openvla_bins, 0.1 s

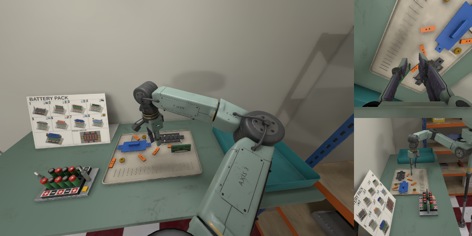R -99 107 578, 4 79 61, -63 -45 63, 27. Base. Camera 562, 0 -81 -58

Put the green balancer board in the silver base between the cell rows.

145 125 134 128 146 141 58 128 128 128
